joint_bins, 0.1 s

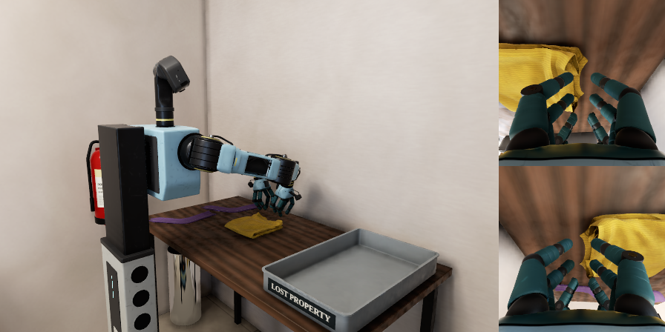R joints 74 18 -85 60 86 -71 -140, 583 -53 72, 4 26 -97, -100 0 -4, 25, tips 18 -20 131, 19 21 131, -19 20 131, -19 -20 131. L joints 73 18 -84 61 -94 71 41, 580 50 71, 4 -26 -96, 100 0 4, 23, tips 18 20 131, 19 -20 131, -19 -20 131, -19 20 131. Torso joints 737. Base. Camera -483 -1104 562, 63 75 -18, 77 -64 0

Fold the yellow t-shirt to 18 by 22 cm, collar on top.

129 133 128 140 126 127 134 55 128 128 128 128 128 128 128 128 128 128 128 128 129 134 128 140 126 128 135 53 128 128 128 128 128 128 128 128 128 128 128 128 128 128 128 128
